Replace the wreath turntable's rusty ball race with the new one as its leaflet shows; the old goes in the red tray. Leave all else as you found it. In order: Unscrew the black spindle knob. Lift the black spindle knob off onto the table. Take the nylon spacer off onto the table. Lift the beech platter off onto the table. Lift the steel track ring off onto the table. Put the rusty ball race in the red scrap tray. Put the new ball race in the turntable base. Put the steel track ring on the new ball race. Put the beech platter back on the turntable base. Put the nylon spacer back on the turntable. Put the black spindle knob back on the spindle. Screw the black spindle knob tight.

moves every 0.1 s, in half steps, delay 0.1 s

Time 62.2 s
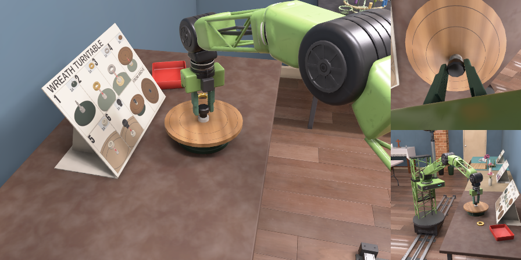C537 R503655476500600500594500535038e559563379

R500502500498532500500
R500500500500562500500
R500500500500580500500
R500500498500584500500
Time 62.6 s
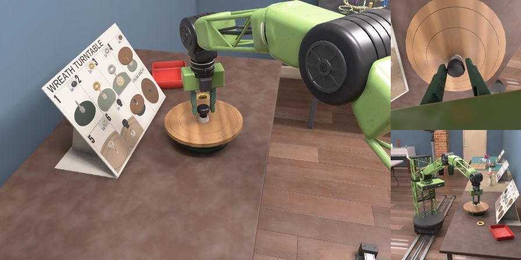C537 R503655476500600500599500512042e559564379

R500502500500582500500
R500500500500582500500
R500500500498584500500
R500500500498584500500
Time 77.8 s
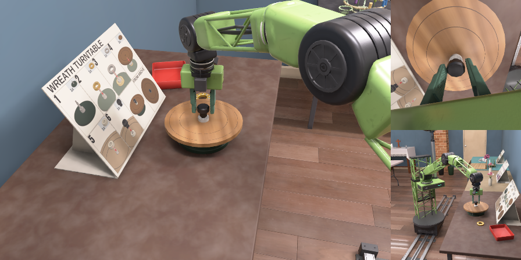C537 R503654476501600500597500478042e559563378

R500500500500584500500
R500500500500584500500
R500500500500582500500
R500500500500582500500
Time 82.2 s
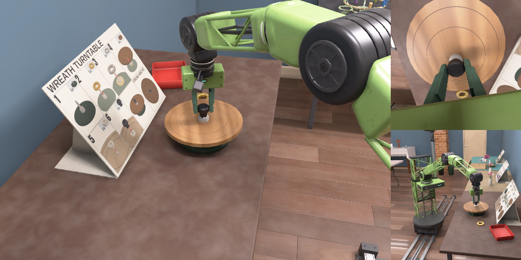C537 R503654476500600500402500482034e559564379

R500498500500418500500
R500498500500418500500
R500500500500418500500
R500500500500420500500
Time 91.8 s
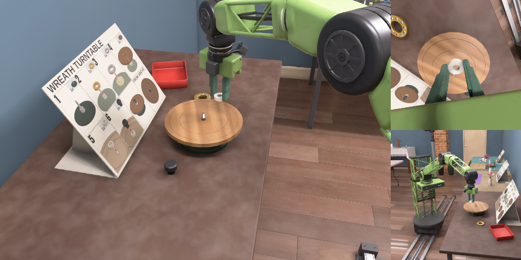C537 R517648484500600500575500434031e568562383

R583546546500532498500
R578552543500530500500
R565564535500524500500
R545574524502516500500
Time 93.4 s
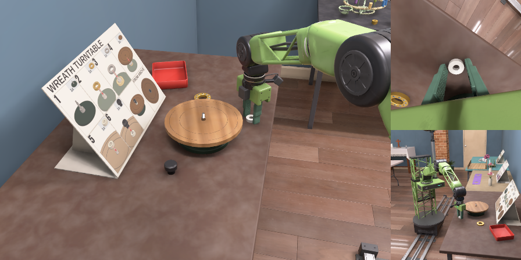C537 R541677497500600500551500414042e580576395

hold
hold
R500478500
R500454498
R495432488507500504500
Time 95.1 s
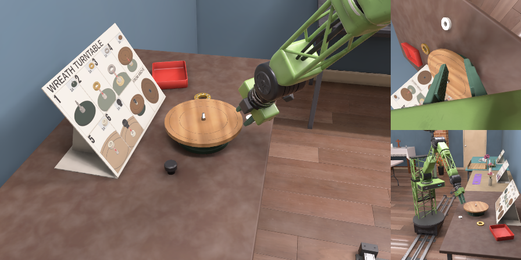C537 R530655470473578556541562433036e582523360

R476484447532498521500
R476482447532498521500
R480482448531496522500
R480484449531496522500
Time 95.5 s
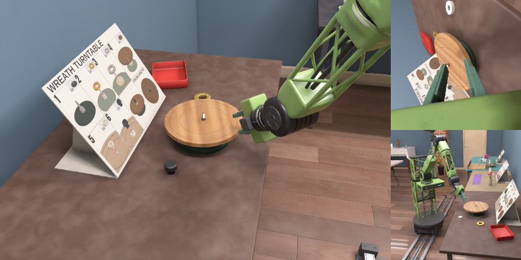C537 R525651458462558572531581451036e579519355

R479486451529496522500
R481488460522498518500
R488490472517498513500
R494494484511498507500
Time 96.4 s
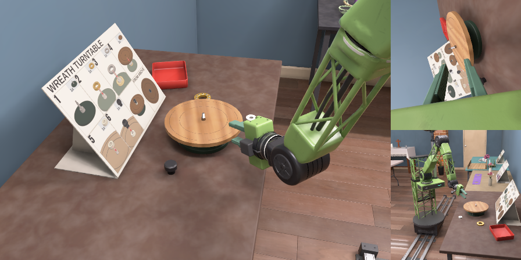C537 R520647446452531582516595473036e574521354

R499522504513500507500
R497538505520500511500
R496544507527500517500
R492550516529500518500
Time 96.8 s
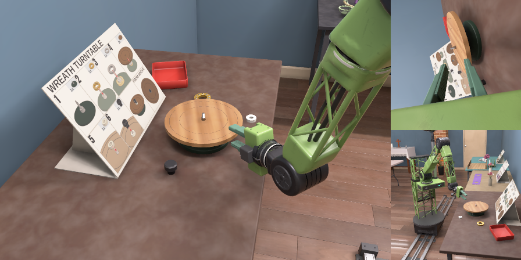C537 R520651447451522584511598481036e571528359

R485548527527500515500
R475528543520500511500
R465512557
R468500554
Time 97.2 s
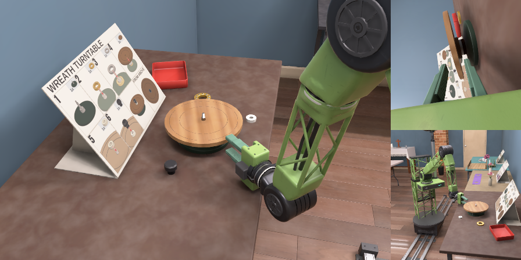C537 R516660452449502586501600499036e564547371

R475500541
R482500529
R489498520
R493500511
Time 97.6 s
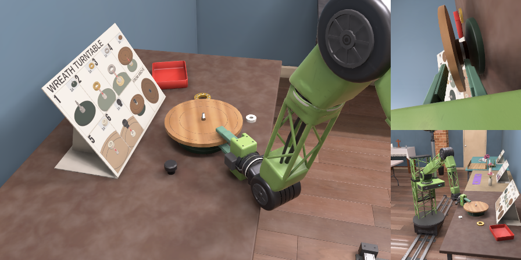C537 R511660462449500586500600500036e563551373

hold
hold
R500500500500500500464
R500500502
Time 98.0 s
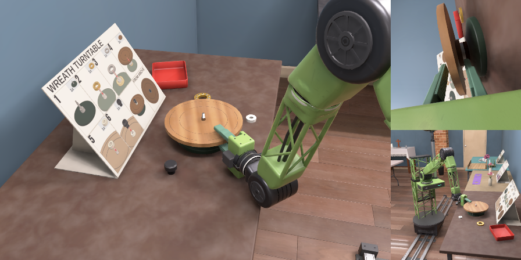C537 R510660463449500586500600500036e563551373

hold
hold
hold
hold
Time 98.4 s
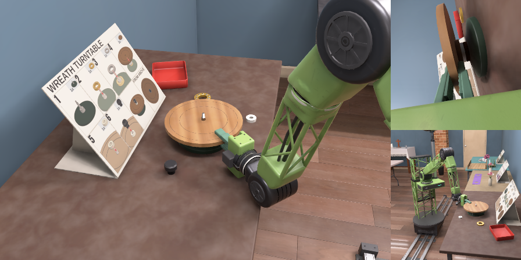C537 R510660463449500586500600500012e563552373

hold
hold
R500482500
R500462500
R500438500
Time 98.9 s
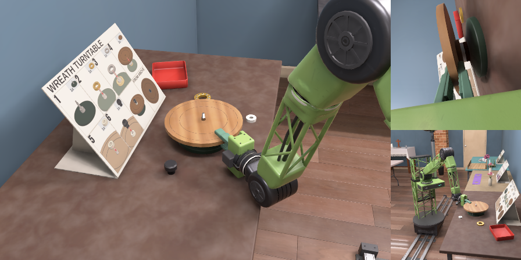C537 R510660463449501586501600499012e563550373

R500432500503500503500
R500426500
R503428495
R517442473504494501500
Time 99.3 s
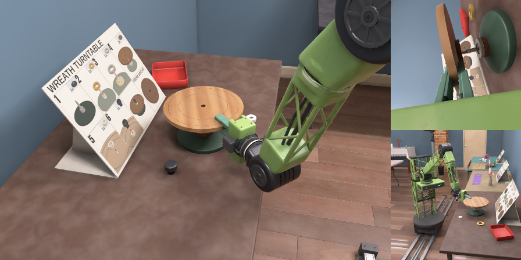C537 R510646463449501586500600499012e566540367

R533460451504486501500
R548488432503482503500
R555514421501482502500
R556532417502480500500
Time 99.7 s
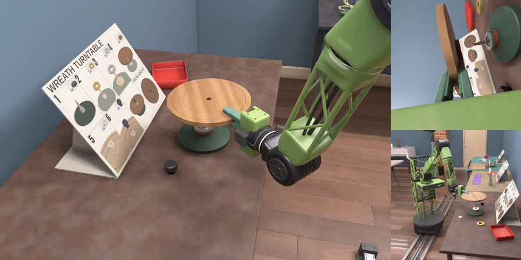C537 R516637454442500582500600500012e574530363

R556532417502480500500
R556536417501480502500
R556536417501480502500
R556542419501480502500
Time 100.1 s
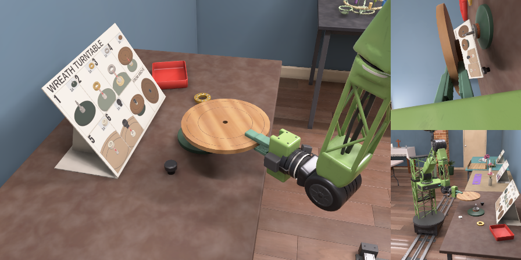C537 R528644436431500572500600500012e582531368

R552548425501482502500
R542562439502486500500
R532572455502490500500
R519570476501494502500
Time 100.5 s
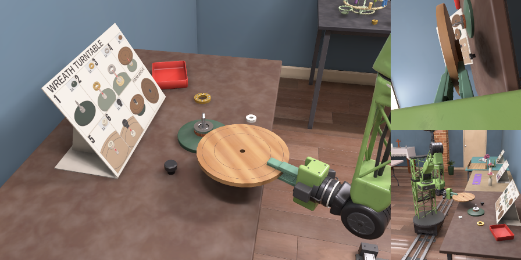C537 R538655420422500562501600500012e589539377

R506562491
R500546500
R500532500
R500516500
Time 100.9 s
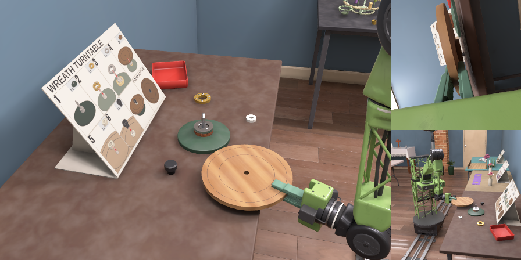C537 R541668417420500560500600500012e589552386

R500508500
R500502500
hold
hold
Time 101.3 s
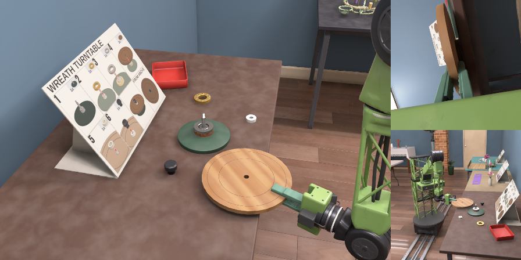C537 R541671417420500560500600500012e588555387

hold
R500498500498500500522
hold
hold
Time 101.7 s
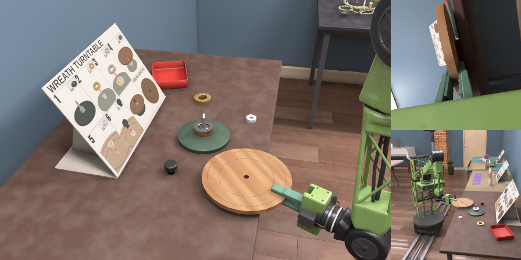C537 R541671417420501560500600500012e588555387

R500502500
hold
hold
hold
hold
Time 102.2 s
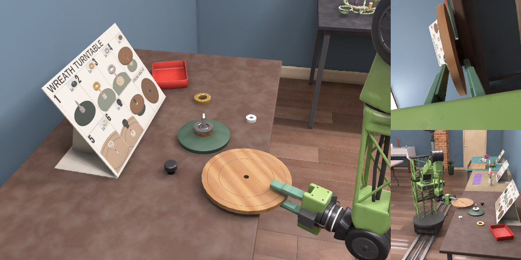C537 R541670417420500560500600500034e588555387

R516500487
R533500475
R553500462
R561496456
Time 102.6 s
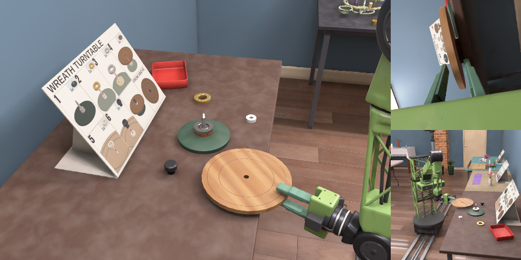C537 R545670413420501560500600500034e591555388

R558476457
R544456466500498498500
R510446476499498487500
R479450484496500476534
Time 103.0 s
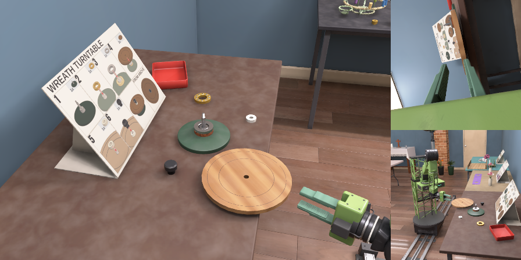C537 R556665405420502560502600499034e601552389

R458462485491500469500
R458478487488500468500
R458490487486500466500
R456494485486502466500
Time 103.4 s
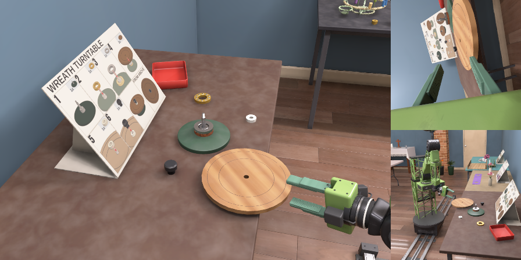C537 R548658402423523559524597493066e596530372

R457494483484504465500
R457496483482504466500
R457494483481506468500
R455498482481508468500
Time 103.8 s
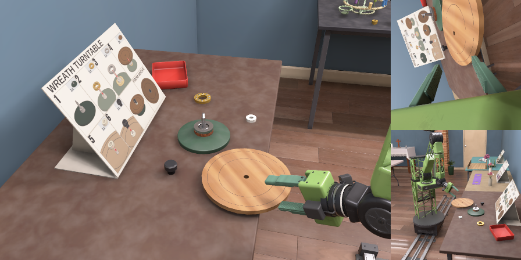C537 R539657398433548556546587481068e588513353

R453496482479508470500
R455494480476510471500
R455494480476512473500
R454494478476512473500
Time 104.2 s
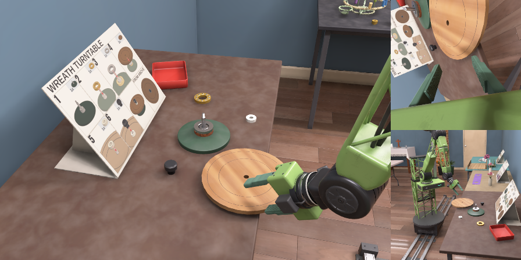C537 R529656395449569551561571465068e581503335

R454494478476508473500
R454494478473504475500
R454494478474500473500
R455492476476498473500
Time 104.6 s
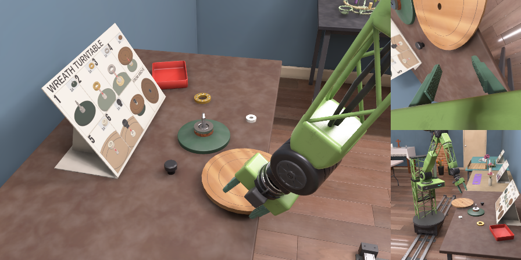C537 R519654390466585539570551450068e575498324

R455490476476500473500
R458492477476502473500
R458492477473504475500
R460492478473508477500
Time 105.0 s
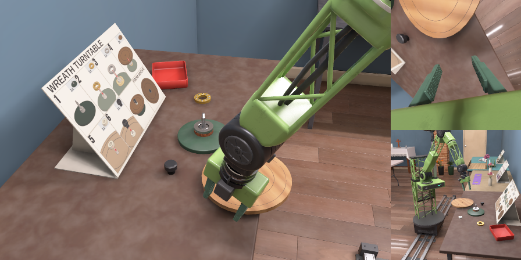C537 R510652385484596523578527443068e568499319

R464492479474512481500
R466492479475512485500
R475492485478510488500
R482496489485508492500
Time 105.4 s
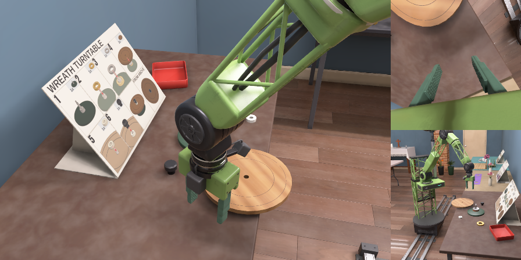C537 R502650380498600505575505434068e561503320

R491500496493504496500
hold
hold
hold
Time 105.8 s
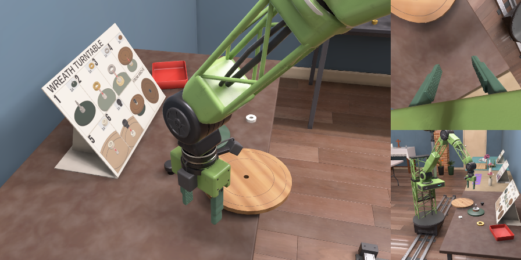C537 R500650380501600500573499432068e558506322

hold
B502499501
B506495502
B511490504
B517485505
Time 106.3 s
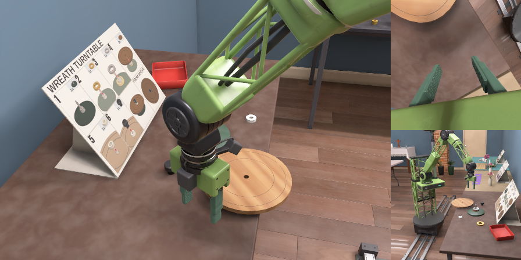C537 R500650380501600500574500432068e558506323

B522479507
R500500500 B527474509
B532470511
B536466513
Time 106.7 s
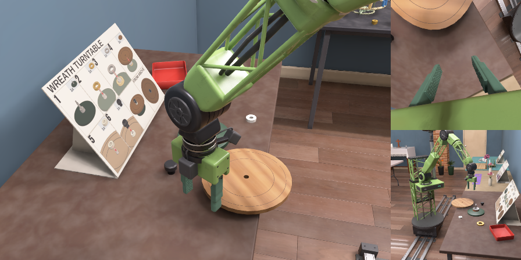C537 R500650389501600500575500434068e560505333

B540461514
B543457515
B545454516
B547451517
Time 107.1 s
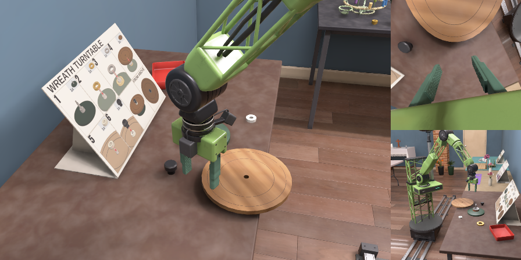C537 R500650406501600500578500437068e562505351

B548449518
B549447518
B548446518
B547445518
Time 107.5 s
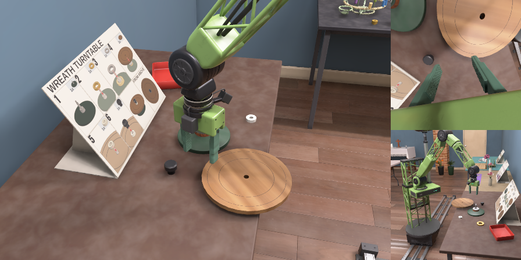C537 R500650426501600500581500441068e565505376

B546445518
B545446518
B542448517
B539450516
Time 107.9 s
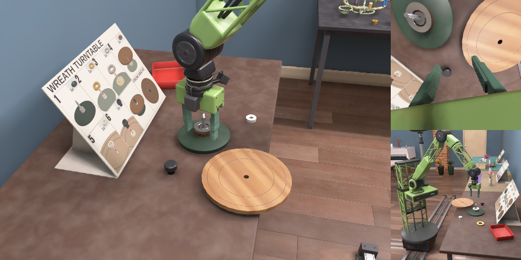C537 R501650447501600500584500446068e568505400

B535453515
B532456514
B528461512
B524466510
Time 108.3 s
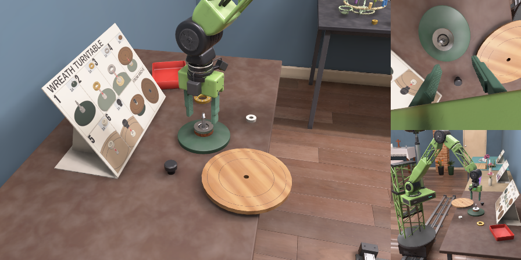C537 R502650465501600500586500449068e571506420

B520471509
B516477507
B512483505
B507489503
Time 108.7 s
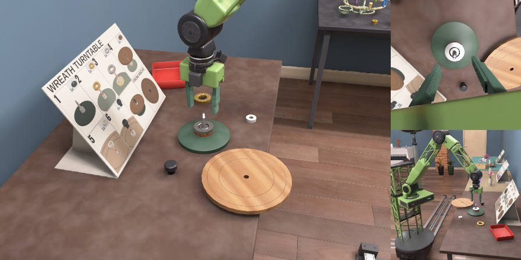C537 R502650475501600500588500452068e573505433

hold
hold
hold
hold
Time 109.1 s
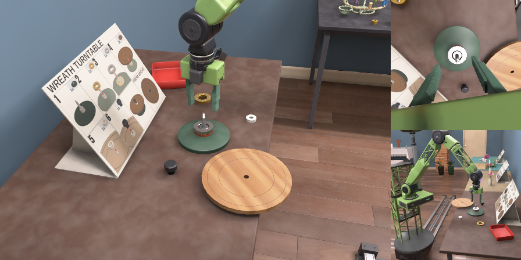C537 R503650477501600500588500452068e573505435

hold
hold
R500514498
R500532498
R499552496
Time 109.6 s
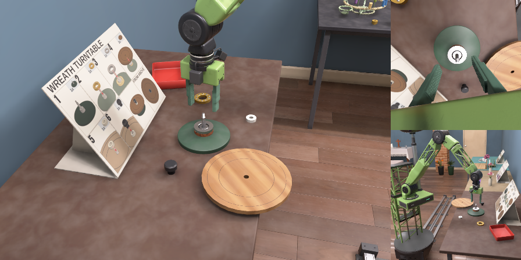C537 R503651477500600500588500452068e573506436

R500560494
R499554496500498500500
R500540498
R500530498
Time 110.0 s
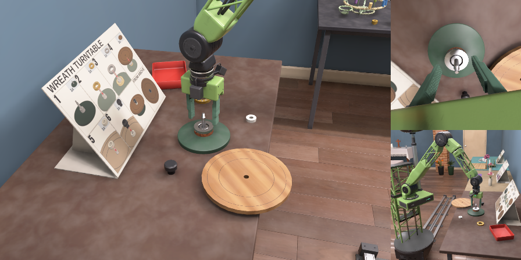C537 R502662476501600500588500453068e567511438

R500522498
R500512500
R500506500
R500504500
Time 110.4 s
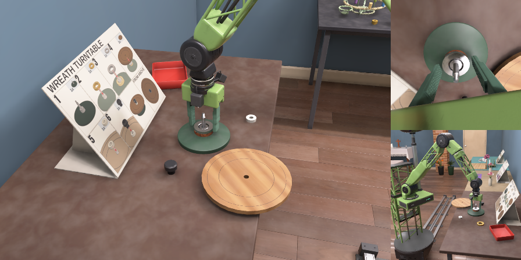C537 R503667476501600500588500453068e565514439

R500502500500500500460
R500502500500500500460
R500502500500500500460
R500500500500500500460
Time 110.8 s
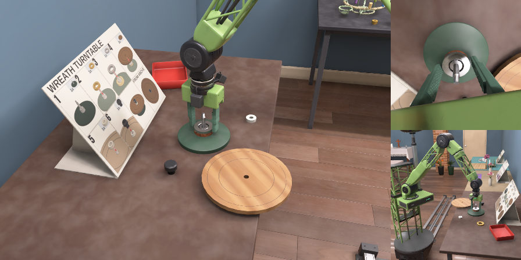C537 R503668476501600500588500453060e565514440

R500500500500500500490
R500500500500500500490
R500500500500500500490
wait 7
R502500499
hold
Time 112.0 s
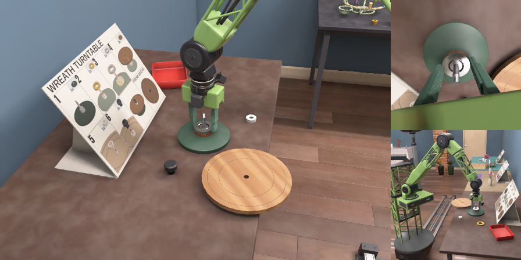C537 R503668476500600500588500453057e565514440

hold
R500480500
R500454500
R500424500
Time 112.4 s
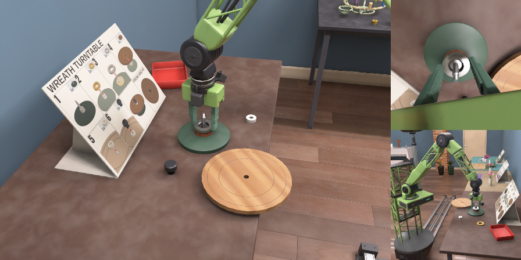C537 R503665476500600500588500453057e565513439

R501410502
R506408510500502500500
R512420526500504500500
R526474552500508500500
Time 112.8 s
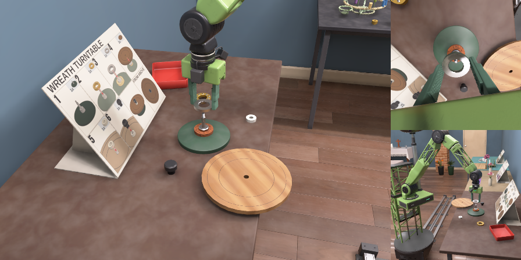C537 R504647477500600501588500452057e574505435

R537530575498512500500
R540564587498514500500
R541568583500514500500
R538572578502514500500
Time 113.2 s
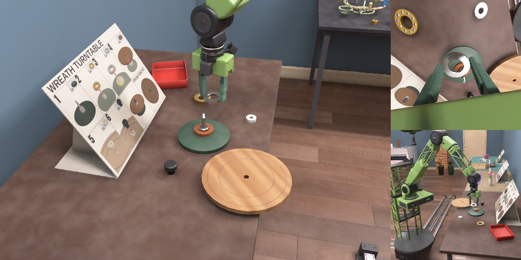C537 R511653493500600499583499445057e577507444

R534578570502512499500
R527576554502508499500
R518566535502506500500
R510550519
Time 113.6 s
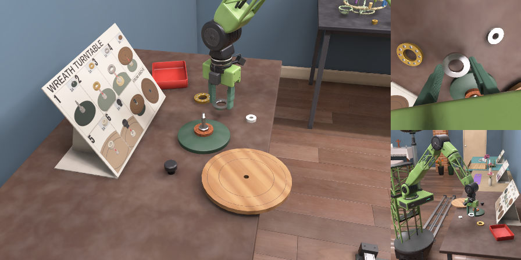C537 R518669506501600500579499438057e575516457

R502534507
R500520500
R500510498
R500504498
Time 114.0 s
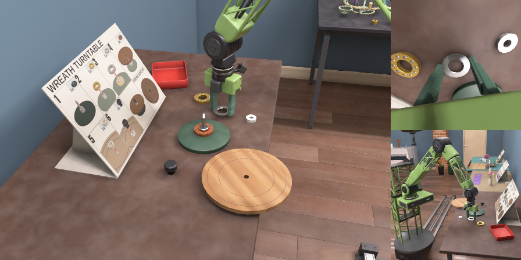C537 R519676508501600501578500438057e572521462

hold
hold
R500500500500500500510
hold
hold
